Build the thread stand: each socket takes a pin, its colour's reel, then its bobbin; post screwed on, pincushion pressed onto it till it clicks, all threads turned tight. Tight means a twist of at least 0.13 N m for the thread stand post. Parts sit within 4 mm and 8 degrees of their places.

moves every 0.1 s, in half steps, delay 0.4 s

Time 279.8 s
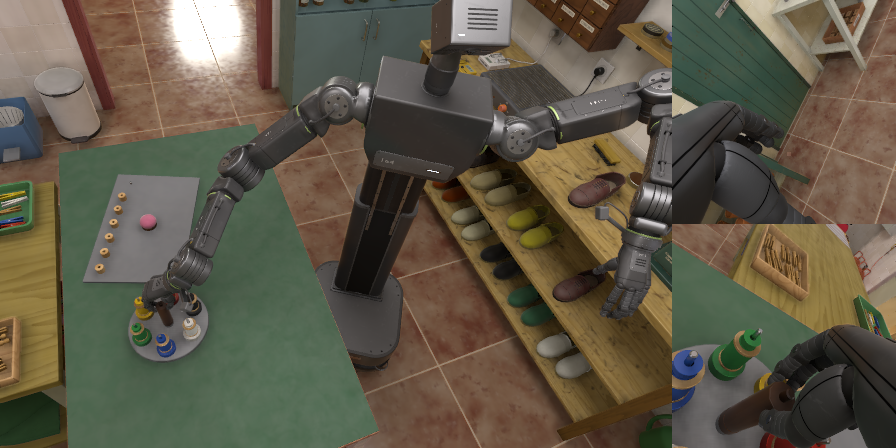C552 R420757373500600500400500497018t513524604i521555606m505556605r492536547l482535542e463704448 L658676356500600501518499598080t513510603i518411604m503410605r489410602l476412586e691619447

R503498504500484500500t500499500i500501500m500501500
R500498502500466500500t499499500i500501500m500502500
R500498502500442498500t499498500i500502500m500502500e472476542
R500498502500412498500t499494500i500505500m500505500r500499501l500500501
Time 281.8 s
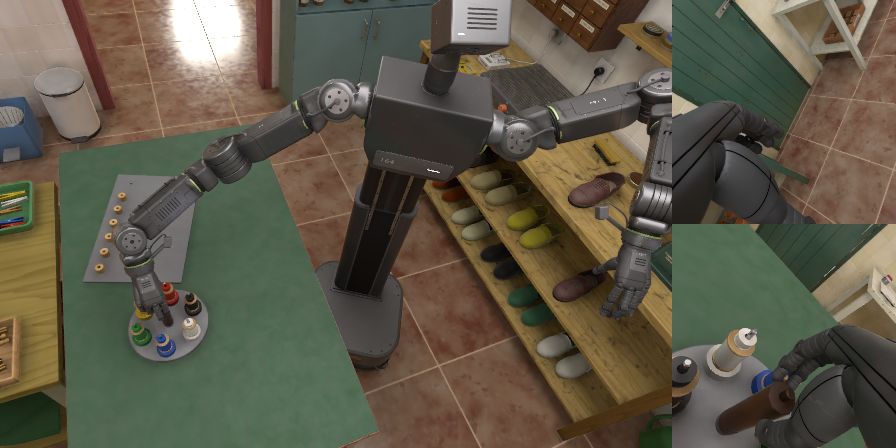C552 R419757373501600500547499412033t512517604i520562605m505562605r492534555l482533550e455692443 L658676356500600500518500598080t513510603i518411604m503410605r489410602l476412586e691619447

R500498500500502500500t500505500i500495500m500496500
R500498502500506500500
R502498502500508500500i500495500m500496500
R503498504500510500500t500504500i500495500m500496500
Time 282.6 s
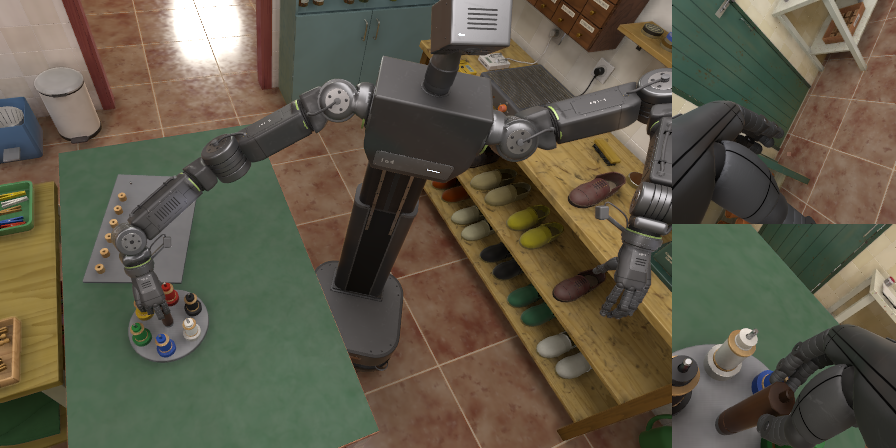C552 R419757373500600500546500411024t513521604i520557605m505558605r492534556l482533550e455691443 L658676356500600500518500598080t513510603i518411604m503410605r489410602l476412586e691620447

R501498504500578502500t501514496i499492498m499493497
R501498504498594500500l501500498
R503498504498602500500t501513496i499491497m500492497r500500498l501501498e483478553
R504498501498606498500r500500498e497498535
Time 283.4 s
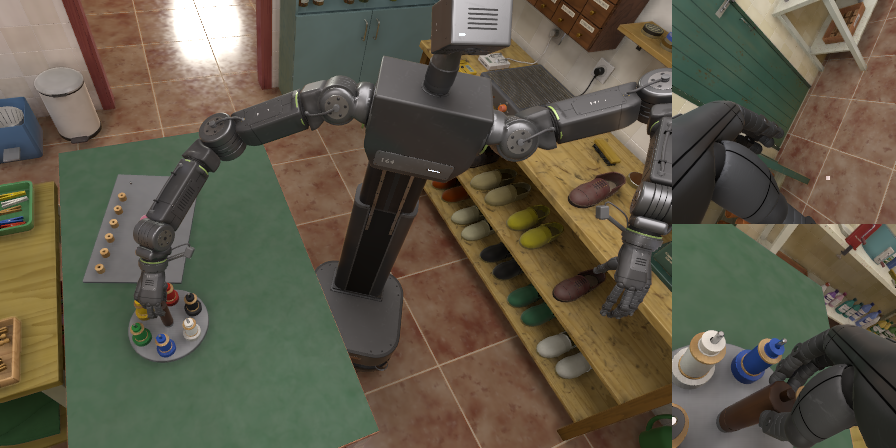C552 R419757374500600502485502401020t513524604i520556605m505557605r492534552l483533547e450688460 L658676356500600500518500598080t513510603i518411604m503410605r489410602l476412586e691620447

R500496502500574502500
R500496502500542502500
Rr500501499l500501499
hold
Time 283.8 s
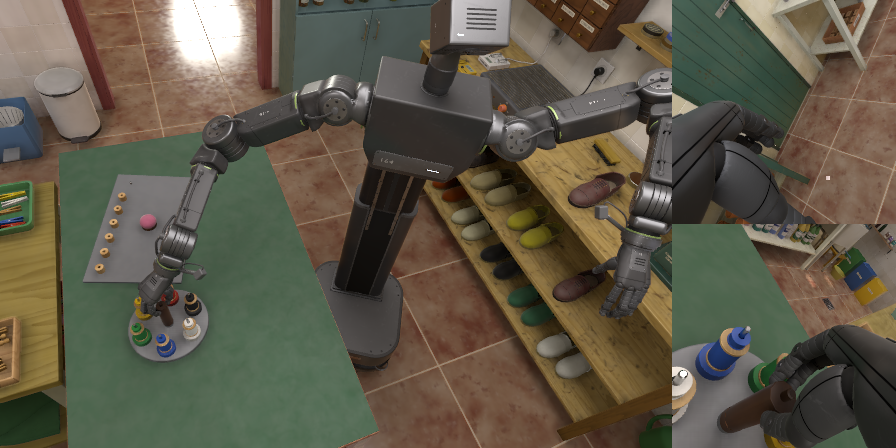C552 R420757373501600501434501425020t512524604i520556605m505557605r492534550l482533545e453693461 L657676356500600500518500598080t513510603i518411604m503410605r489410602l476412586e691620447

hold
hold
R501498504500504500500t503521493i498487496m499489496r499501500
R501498504500508500500t503525491i498486495m499487495
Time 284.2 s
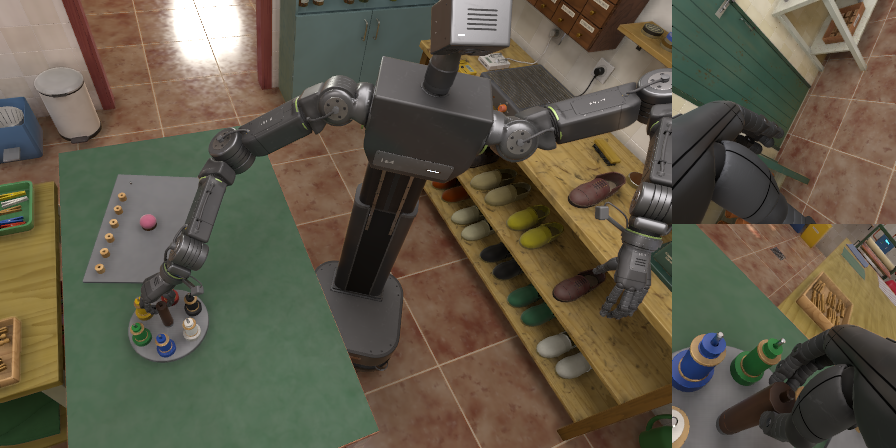C552 R420757373500600500410500457020t512523604i520556605m505557605r492534548l482534543e456698457 L658676356500600500518500598080t513510603i518411604m503410605r489410602l476412586e691620447

R501496504500510500500t503521493i498488496m500489496r500501499
R501496504500510500500r500501499
R501498504500512500500t503524491i498486495m500488495
R503498504500520500500t503527489i498485495m499486494
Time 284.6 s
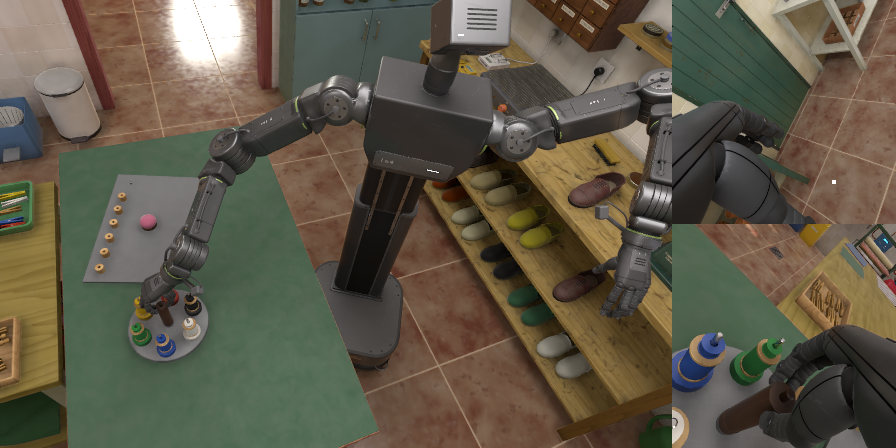C552 R420757373500600500409500458020t512524604i520555605m505556605r492535548l482535543e456698457 L658676356500600500518500598080t513510603i518411604m503410605r489410602l476412586e691620447

R503498504500544500500
R502498502500564500500t504529487i497484494m500485493
R502496502500556502500
Ri496483494
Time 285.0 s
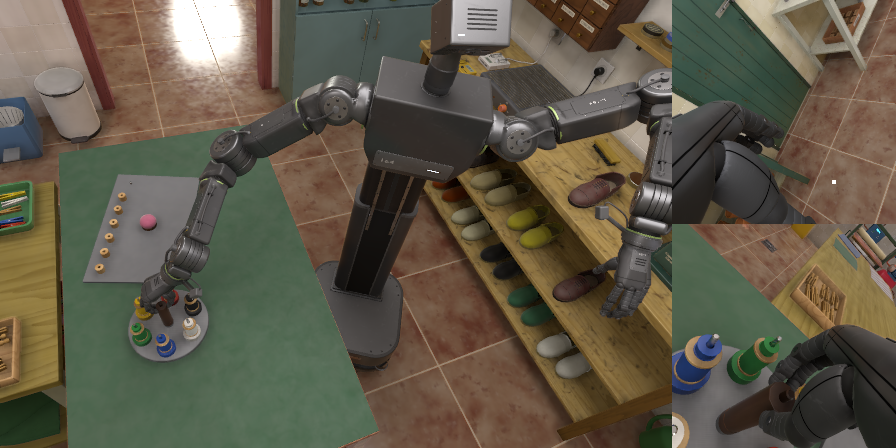C552 R420757373500600500407500464019t513524604i521555605m505556605r492536547l482535543e457699456 L658676356500600500518500598080t513510603i518411604m503410605r489410602l476412586e691620447

hold
hold
hold
hold
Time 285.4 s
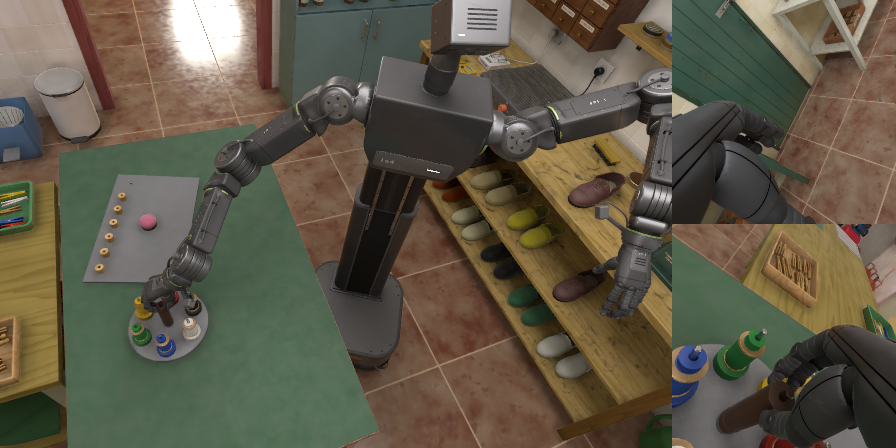C552 R420757373501600499401501489018t513524604i522555605m505556605r492536547l482535543e461702449 L658676356500600500518500598080t513510603i518411604m503410605r489410602l476412586e691620447

hold
R501498504500496500500t501515495i498491497m499492497
R501498504500494500500t500499500i500499500m500499500
R501498504500490500500i500501500m500501500
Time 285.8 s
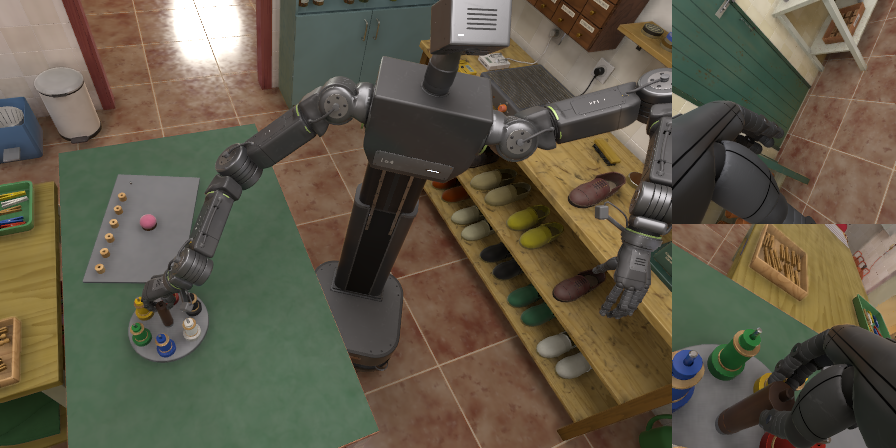C552 R420757373500600500400500497019t513524604i521555605m506556605r492536547l482535543e461703448 L658676356500600500518500598080t513510603i518411604m503410605r489410602l476412586e691620447

R502498502500484500500t500499500i500502500m501502500
R502498502500466498500t500499500i500502500m500502500
R500498502500442498500t500498500i500502500m500502500
R499498504500414500500t500494500i499504500m500505500r500500502l500499503
R501498504500392500500t500495500m500505500r500499503
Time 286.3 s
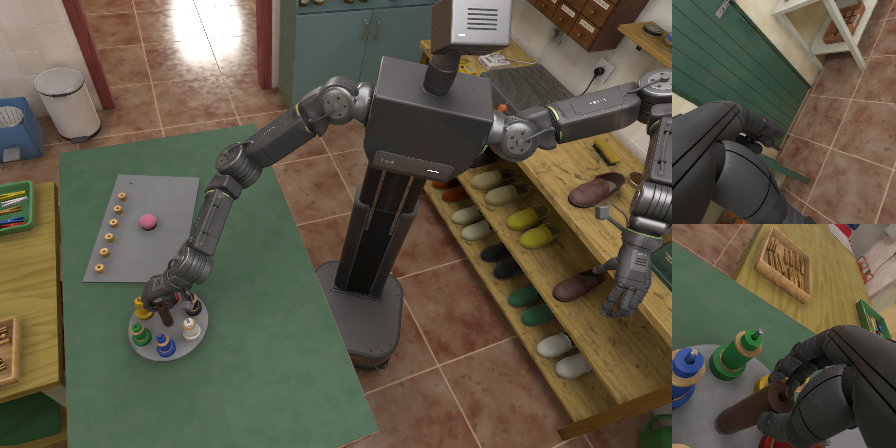C552 R420757373500600500400500493023t513522604i521557606m505557605r492536547l482535543e461703449 L658676356500600500518500598080t513510603i518411604m503410605r489410602l476412586e691620447

R501498504500378500500m500502500r500497504l500499505
R501498504500374498500m500499500r500499505
R498498502498380498500r500500503e467438507
R494496503498388498500r500501503l500500501
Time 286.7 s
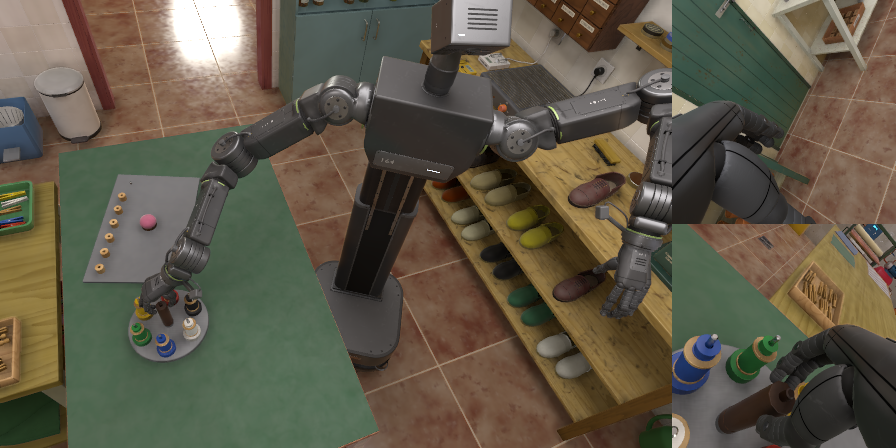C552 R420757373500600500406500465028t513520604i521560606m506561605r492536548l482535543e457700455 L658676356500600500518500598080t513510603i518411604m503410605r489410602l476412586e691620447

R492494501498390500500r500500502l500500501
R494494501498386500500
R500496500496388499500
R504498499496400499500
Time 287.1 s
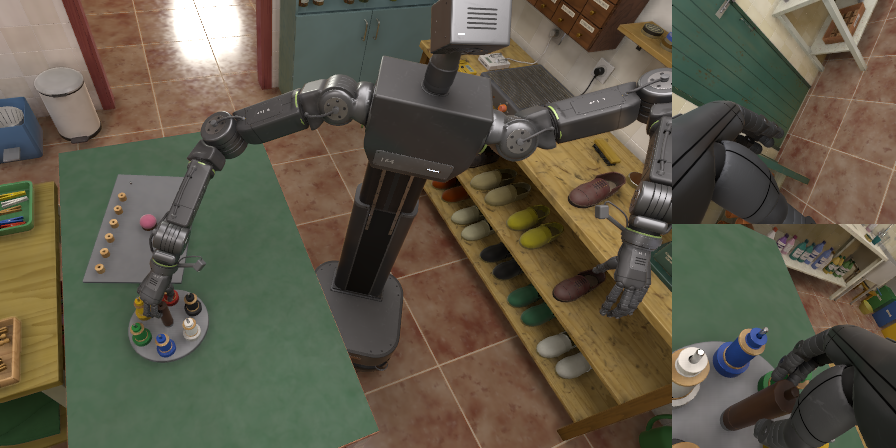C552 R420757374501600502454502411033t513517604i520562606m506562605r492534553l482534548e451690462 L658676356500600500518500598080t513510603i518411604m503410605r489410602l476412586e691620447

R506498499496426499500r500500501
R506496499498456500500
R504496501500482500500
hold
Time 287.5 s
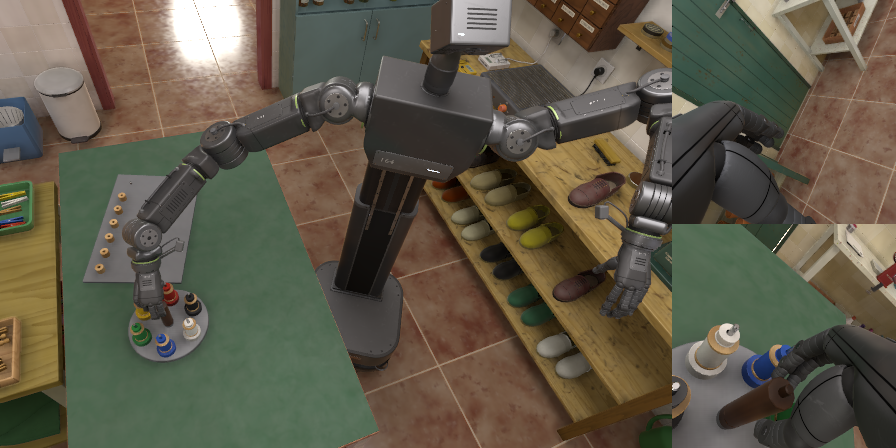C552 R419757374500600501525501403033t513516604i520562606m506562605r492534555l481534549e452691454 L658676356500600500518500598080t513510603i518411604m503410605r489410602l476412586e691620447

hold
hold
hold
R500500500500504500500t500502500i500496500m500497500l501499501
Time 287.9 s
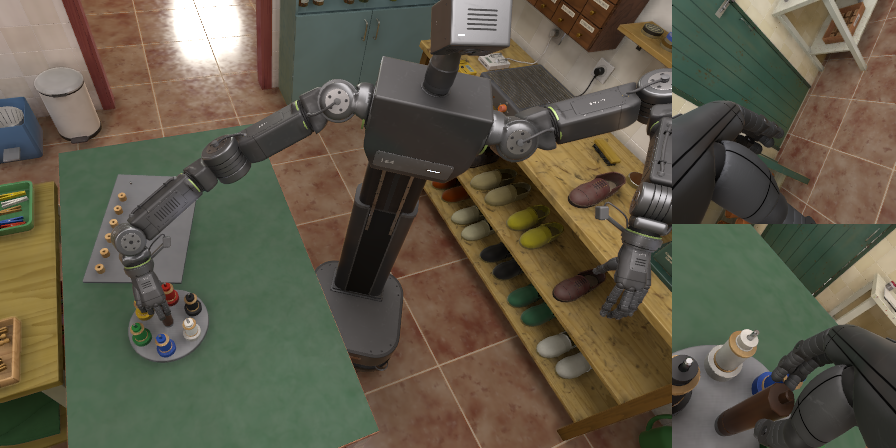C552 R419757373500600500549499413033t513516604i520562606m506562605r492534556l481534549e455691443 L658676356500600500518500598080t513510603i518411604m503410605r489410602l476412586e691620447

R500498502500506500500t500504500i500494500m500495500
R500498502500508500500t500504500i500494500m500495500
R501498504500510500500t499504500i500494500m500495500
R500498502500514500500t499504501i500493500m499500500
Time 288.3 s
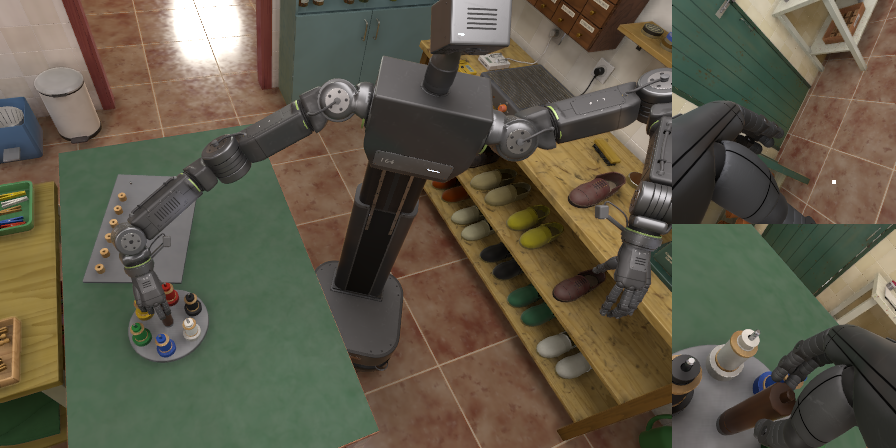C552 R419757374500600500549500413033t513516604i520562606m506562605r492534556l481534549e455691443 L658676356500600500518500598080t513510603i518411604m503410605r489410602l476412586e691620447

R501498504500520500500t500504500i499498499e490496530
R499500504500538502500t501503499i499496499m500497499
R499500504500556502500t501508497i498493498m500494498r500500498l500500499
R501498504500578500500t501513496i498490497m500491497l500500498
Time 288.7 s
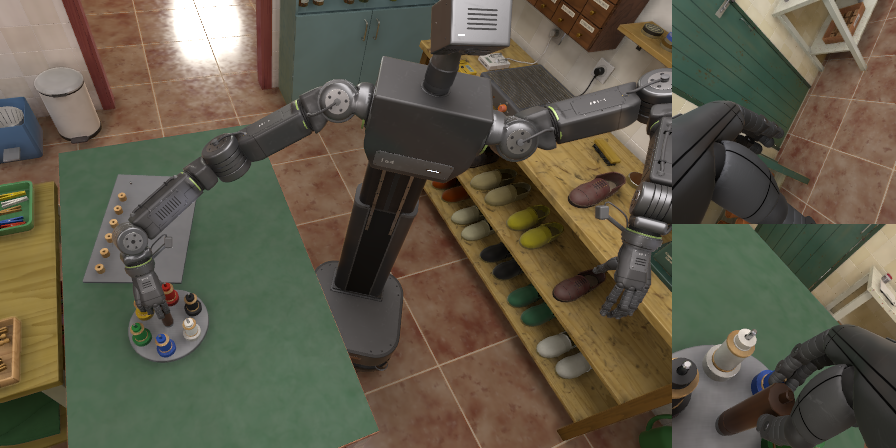C552 R419757373500600500544500410023t513521604i521556606m506557606r492534556l482533550e455691444 L658676356500600500518500598080t513510603i518411604m503410605r489410602l476412586e691620447

R501498504500594500500i498489496r500500497l501500498
R503498504498602500500i498489497l501500498
R505498503496602501500r500500498l501500498e492492531
R503498504496602501500t503512497i498490497r500500498l500500498
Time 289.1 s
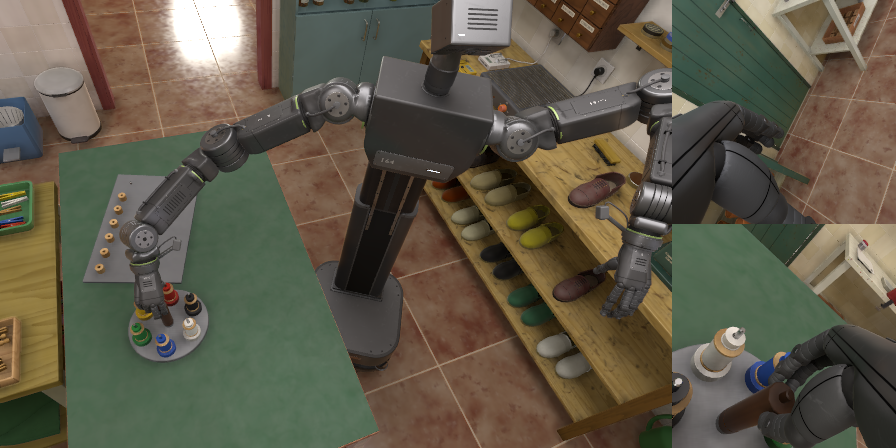C552 R419757373500600501527501404021t513522604i521556606m505557605r492534555l482533550e452691452 L658676356500600500518500598080t513510603i518411604m503410605r489410602l476412586e691620447

R500498502498610500500r500500498l500500498
R496498503498612502500
R495498505498604502500t505511497i498492498m499488496r500500498l500500498
R495498507499582504500
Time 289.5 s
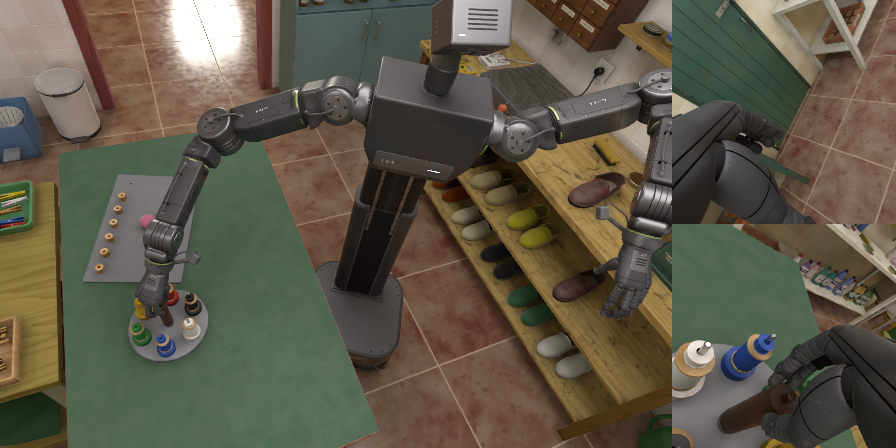C552 R420757373501600501464501407020t510524604i520554606m505557605r492534552l483533547e449686461 L658676356500600501518499598080t513510603i518411604m503410605r489410602l476412586e691620447

R495498509500550502500
Rt500509497i499495498r500501498l500501499
Rm499487496
Ri499497499
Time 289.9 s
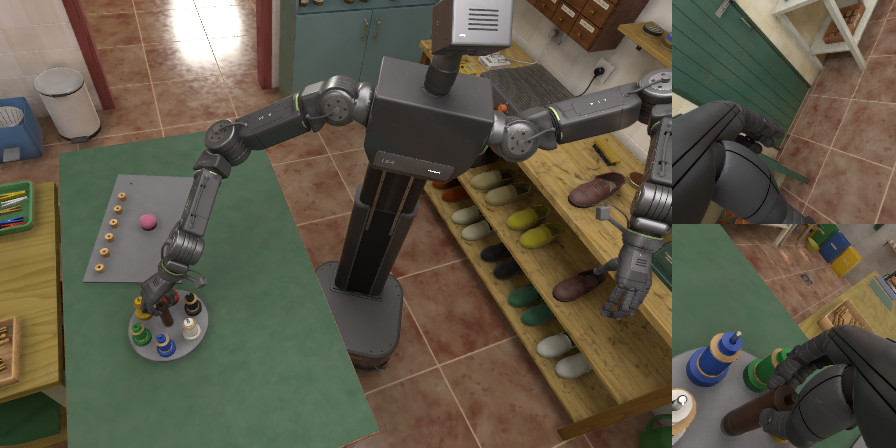C552 R420757372501600500417501445017t514525604i520552605m506559606r492534550l482533545e453693459 L658676356500600501518499598080t513510603i518411604m503410605r489410602l476412586e691620447

Rm499487495r499501499l500501499
R495498511502504502500t499514495i498494497m499484493l500501500
R495498511502506502500t500523490i497488495m499479490
R495498511502510502500t500524490r500501500
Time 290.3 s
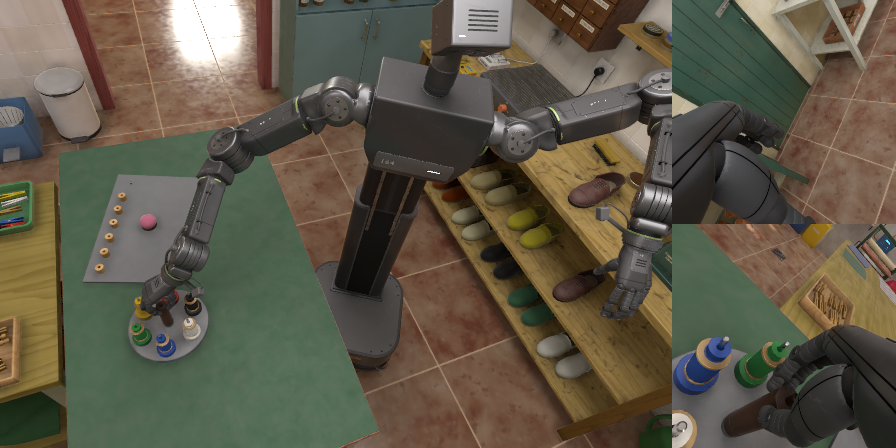C552 R420757372501600499410500457015t515526603i520550605m506559606r492535548l482534543e455696457 L658676356500600501518499598080t513510603i518411604m503410605r489410602l476412586e691619448

R496496513502510500500t500525489i498488496m498478490
R496496513500512500500
R496498513500516500500t501526489m498477490r500500499
R497498510500530500500t501526488i497489496
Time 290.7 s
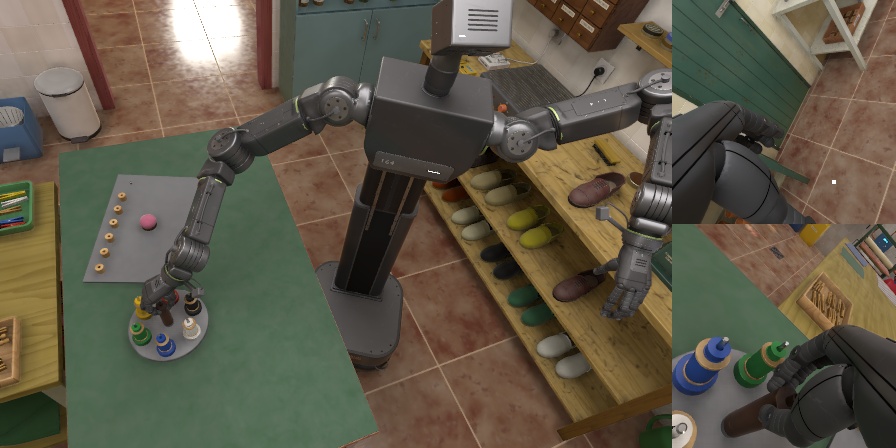C552 R420757372500600500409500459014t515527603i520549604m507558605r491535547l482535543e455697457 L658676356500600501518499598080t513510603i518411604m503410605r489410602l476412586e691619448

R497498510502554500500
R497498508502564500500
R499498510502550502500t499526488i497488495m506478489
Rt498525488m506476488
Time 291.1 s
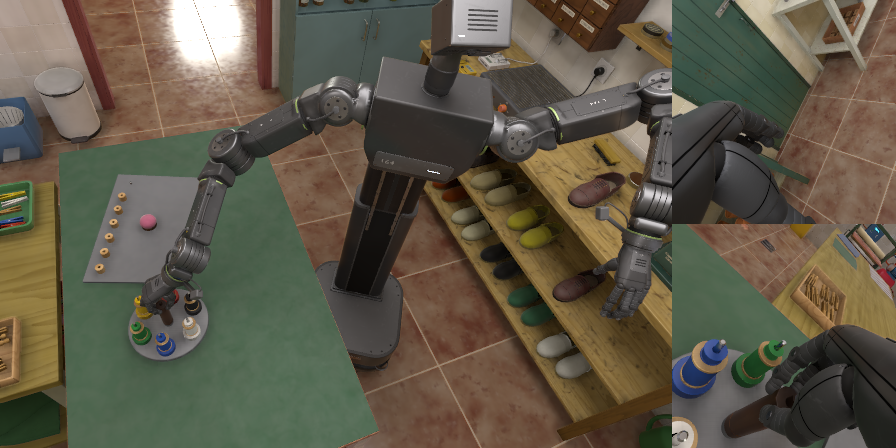C552 R420757372500600499406500465012t515527603i521548604m498556605r491536547l482535543e456697456 L658676356500600501518499598080t513510603i518411604m503410605r489410602l476412586e691619448

hold
R500498512502504500500
hold
Rt497525488i497490496
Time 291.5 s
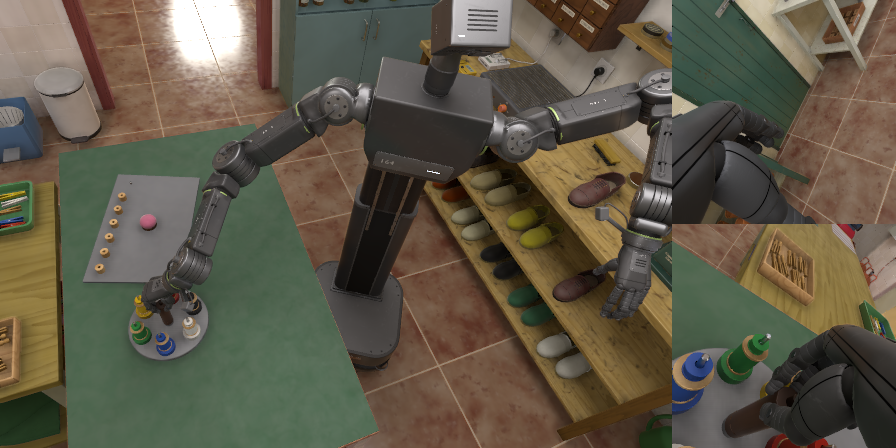C552 R420757372500600499400500494011t515528603i520547604m503558606r491536547l482535543e459701449 L658676355500600501518499598080t513510603i518411604m503410605r489410602l476412586e691619447

R501498510502500500500t498516494i498494498m500484494
R501498510502496500500t500503499i500499499m500497499
R500498512502494500500t500499500i500501500m500501500
R499498510500490500500t500498500i500501500
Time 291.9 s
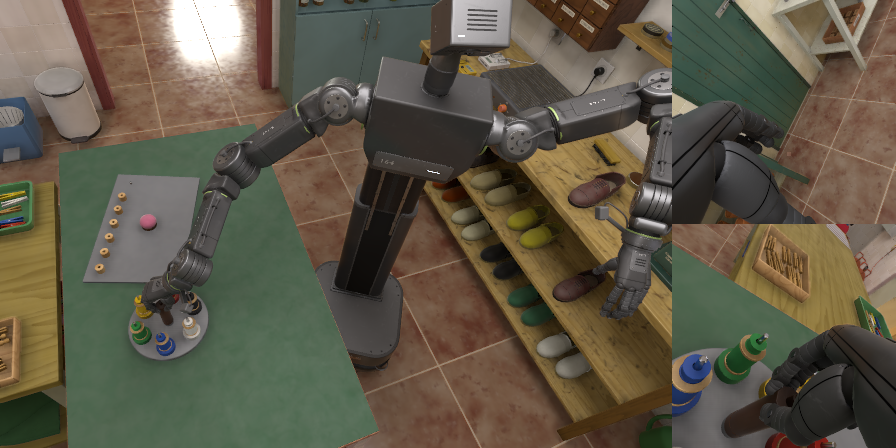C552 R420757372500600499400500496011t515528603i520547604m505558606r491536547l482535543e460701448 L658676356500600501518499598080t513510603i518411604m503410605r489410602l476412586e691619448

R499500510500482500500t499498500i499501500m500500499
R497500508500460500500t499497500i499502499m500501499
R497500508502434500500t499492500i500510499m500505499r500500501l500500501
R497498508502406500500t498492501i500513500m501506499r500499503l501498503
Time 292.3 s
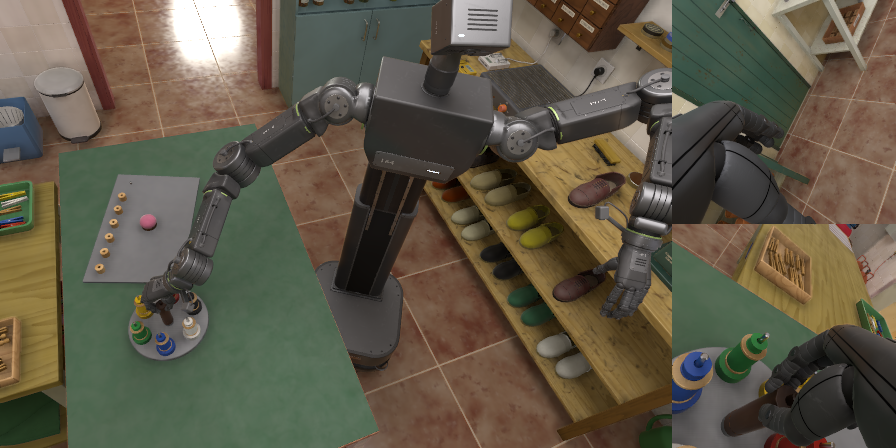C552 R420757372500600500400500494014t515527603i521549605m504560607r491536547l482535543e460701449 L658676356500600500518500598080t513510603i518411604m503410605r489410602l476412586e691619448

R499498506500386500500i499512500m501502500r500497504l501498505
R499498504500376498500i498504501m501498500r500499505l500499503
R500498502500376498500m500496500
R496496501498384500500i500498500r500501503l500500501e474448500
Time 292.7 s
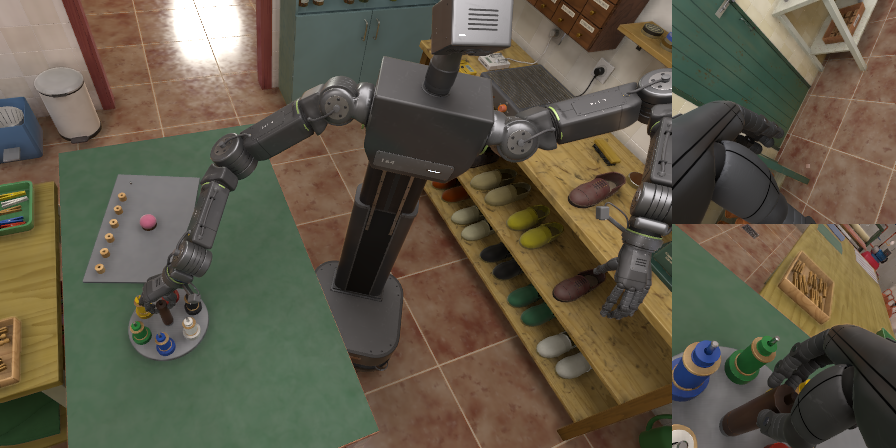C552 R420757373500600500403500474023t515523603i521554605m504563606r491536547l482535543e457699454 L658676356500600501518500598080t513510603i518411604m503410605r489410602l476412586e691619447

R494496501498392500500r500500502
R490494501498394500500l501500501
R494494503498390500500r500500501l500500501
R498494500496394499500r500500501l500500502
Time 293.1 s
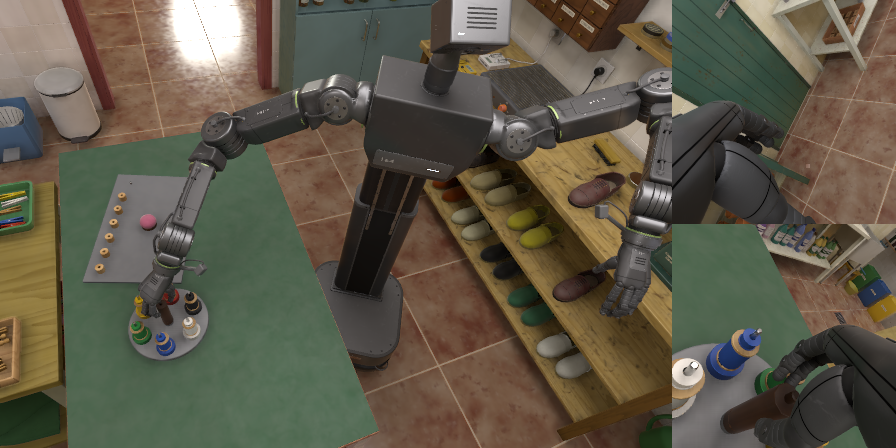C552 R420757374501600502450502413033t513517604i520563605m505563605r492534553l482533547e451690462 L658676356500600500518500598080t513510603i518411604m503410605r489410602l476412586e691620447

R504498499496404499500
R506498497498430498500
R506498499498460500500
hold
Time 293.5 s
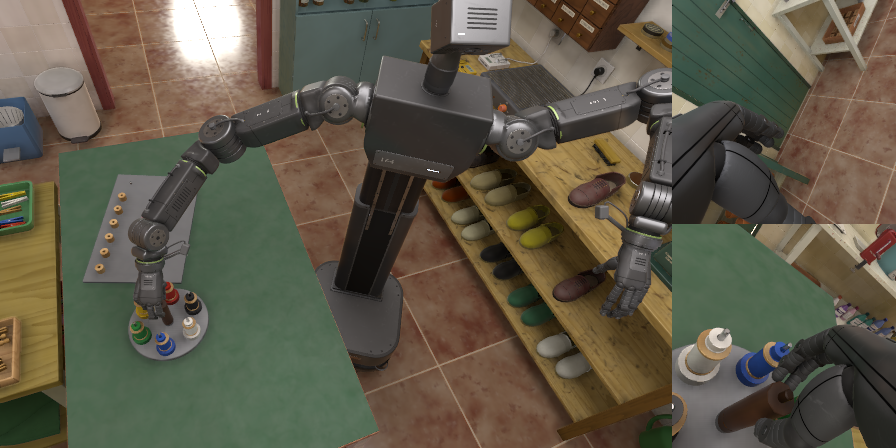C552 R419757374500600502511502401032t513517604i520562605m505562605r492534555l482533549e451689457 L658676356500600500518500598080t513510603i518411604m503410605r489410602l476412586e691620447

hold
hold
hold
hold
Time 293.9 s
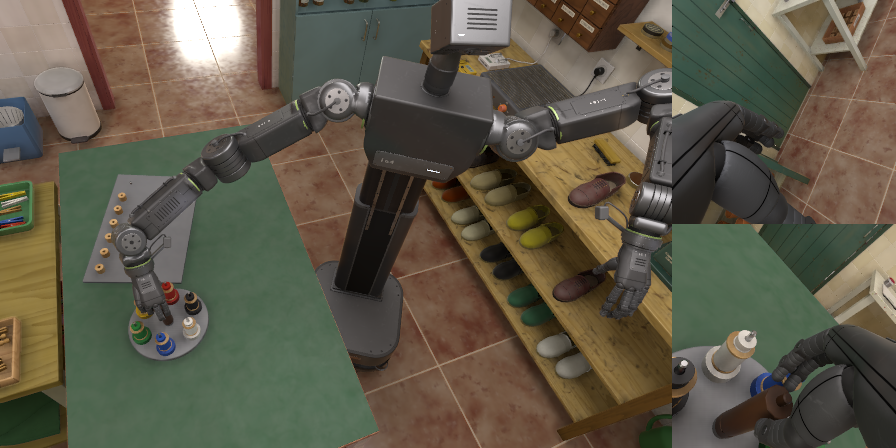C552 R419757373500600500548500412033t513517604i520562605m505562605r492534555l482533550e455691443 L658676356500600500518499598080t513510603i518411604m503410605r489410602l476412586e691620447

R500498500500502500500t500503500i500498500m500496500
R500498502500506500500t500505500i500496500m500495500
R500498502500508500500m500495500
R503498504500510500500t499499500i500496500m500495500
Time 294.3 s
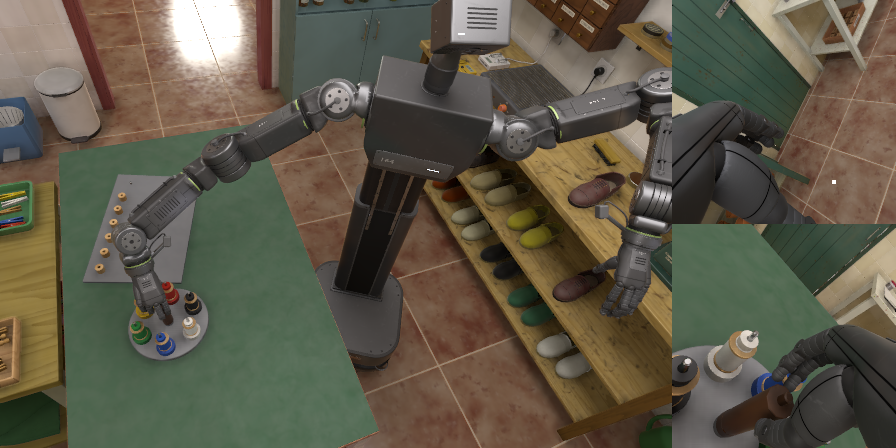C552 R419757374500600500549500413033t513517604i520562605m505562605r492534555l482533550e455691443 L658676356500600500518500598080t513510603i518411604m503410605r489410602l476412586e691620447

R502498502500514500500i500496501m500495500
R502498502500520500500i500496501m500495500e488494528
R500498502500538500500i500495500m500494500
R501498504500556500500i500493500m500500499
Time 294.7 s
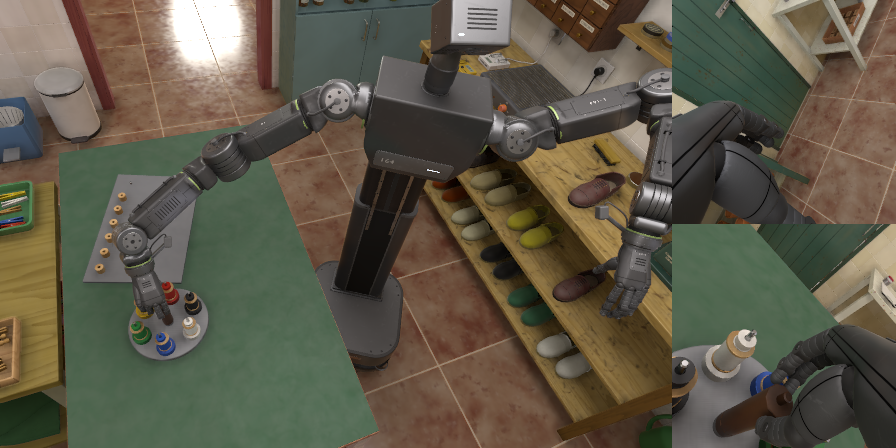C552 R419757373500600500546500411026t513519605i520559605m505557605r492534555l482533550e454691444 L658676356500600500518500598080t513510603i518411604m503410605r489410602l476412586e691620447

R501498504500578500500i500493499m500501499
R501498504500590500500t501504500i499497499m500496499
R503500504498596500500t501510498i498495498m500493498r500500499l501500499
R505500503498596500500t501515497i498493497m500490497r500500497l501500498e495494533
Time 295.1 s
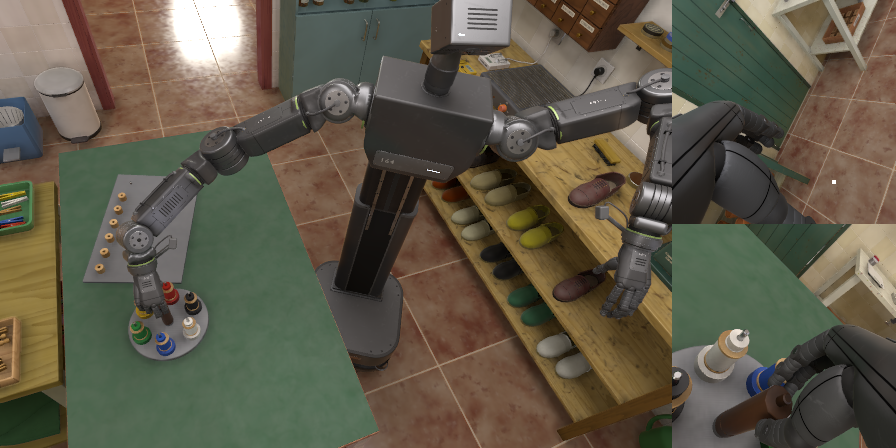C552 R419757373500600500532500405023t512517605i520553606m505553606r492534555l482533550e453690449 L658676356500600501518499598080t513510603i518411604m503410605r489410602l476412586e691620447

R504500501498598500500t501515497i498491497m499489496e509524523
R500498502498608500500i498493497m499488495l501500498
R499498504498614502500t504513497i499494498m499486495r500500498l501500498
R497498505499606504500i499496498m499488495r500500498
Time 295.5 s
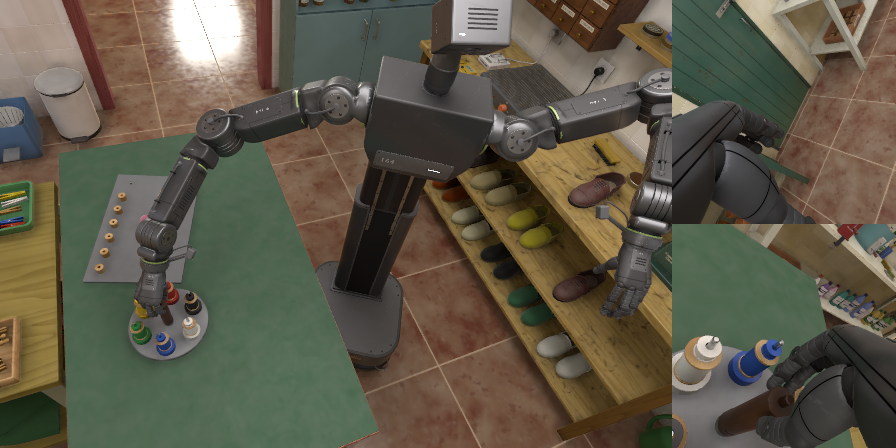C552 R419757373500600502487502401021t512519605i520552606m506554606r492534555l482533550e449685459 L658676356500600500518500598080t513510603i518411604m503410605r489410602l476412586e691620447

R495498507499586504500t502510497i500497499m499487495r500500498l500500498
R495498509500556502500t499507498i500499500r500500498l500500498
Rt498505498m498485494r500500498
Rt497505498m498486494r500500498l500500498
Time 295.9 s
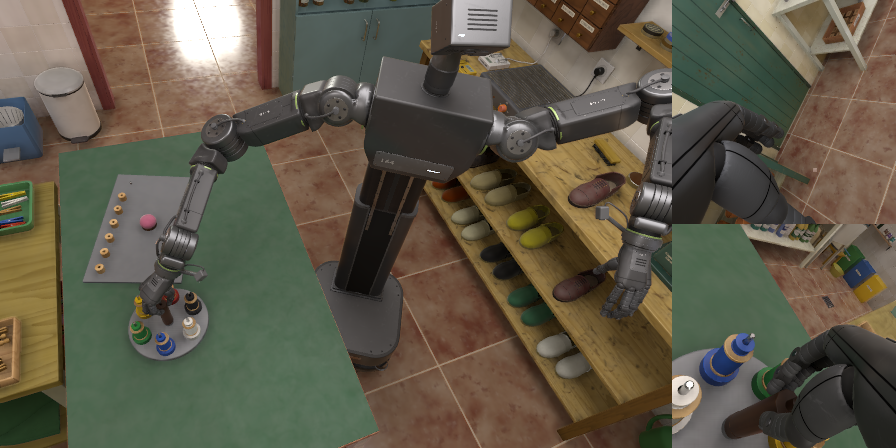C552 R420757373502600501433502426016t512523604i519548604m506556607r492534552l483533547e451691461 L658676356500600501518499598080t513510603i518411604m503410605r489410602l476412586e691620447

Rr500501498l500501499
Ri500501500l500501499
Rt498510497i500499499m497480490
R498500512502504502500t499520492i499494497m497475486r499501499l500501499
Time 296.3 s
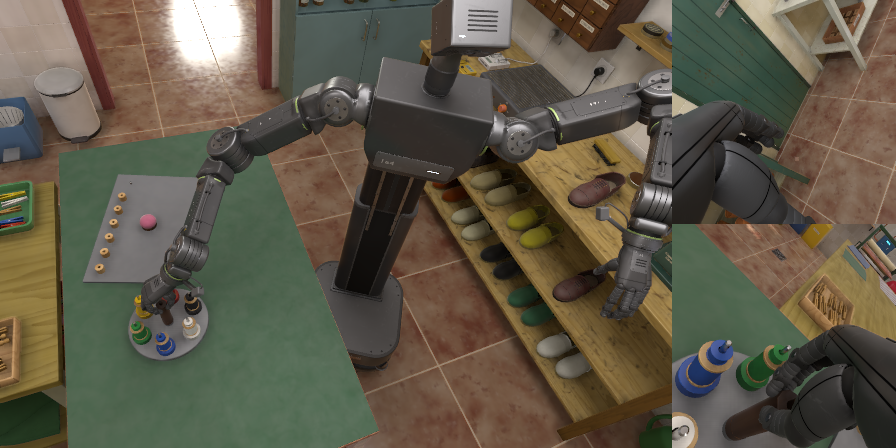C552 R420757372501600499410500457012t514526603i520546604m507556607r492534550l483533545e455696457 L658676356500600501518499598080t513510603i518411604m503410605r489410602l476412586e691620448

R498500512502508502500t500522491i498493497m499474486
R498498512502512502500t499524490i498493498m501473485r500501499
R498498512502512500500
R498498512502516500500t498523490i499494498
R498500512500524500500
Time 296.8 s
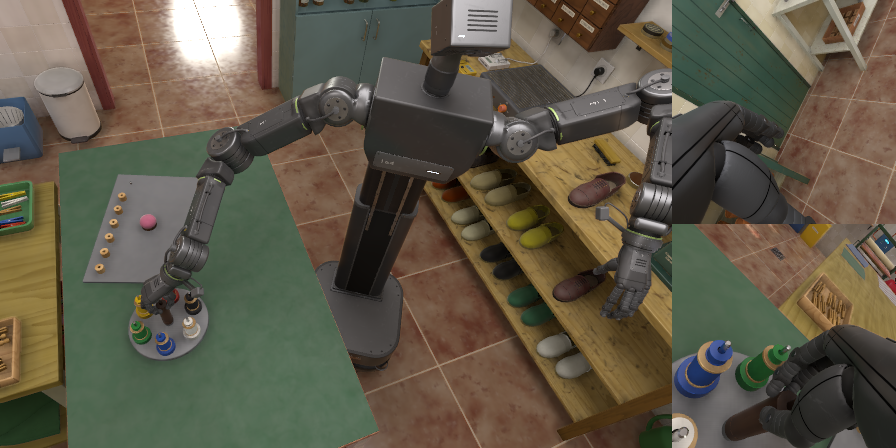C552 R420757372501600499409500458012t514526603i520546603m503556607r492535548l482534544e455697457 L658676356500600501518499598080t513510603i518411604m503410605r489410602l476412586e691620448

R500500512502548500500
R500500512502564500500
R501498510502554500500t497521490i500498499m498473484
Rt501522489i498492496m499478490
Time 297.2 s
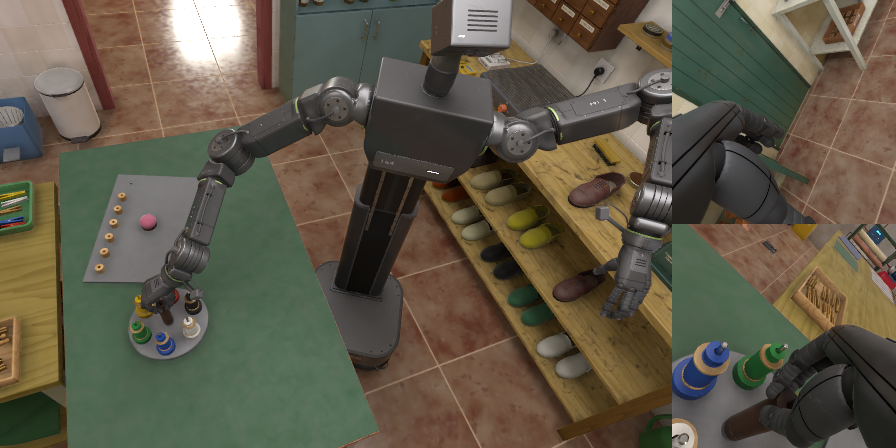C552 R420757372500600500407500464010t514527603i519544603m505556606r492536547l482535543e456697456 L658676356500600501518499598080t513510603i518411604m503410605r489410602l476412586e691620448

Rt502517492i498488495m499484493
hold
hold
R503498504t502512494i495491496m499486493
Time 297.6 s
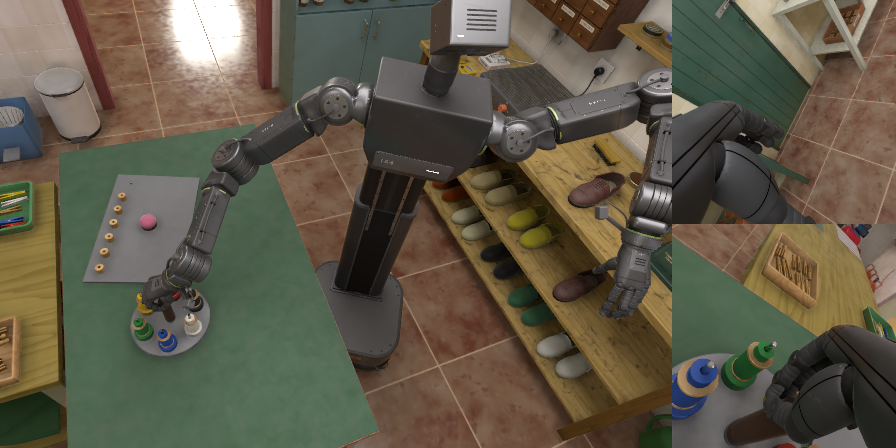C552 R419757373500600500400500492000t514537600i519543603m505547604r492536547l482535543e459701450 L657676356500600500518500598080t513510603i518411604m503410605r489410602l476412586e691620447

R502500500500496502500t501501500i497499500m500495497r500499501l500500501
R504500497500490502500t500484505i500512503m500510501r500499505l500499503
R508498497500484502500t499473506i501518502m500518501r500497506l501498506
R508498499502476500500i501518502m501519502r500499506l500499504
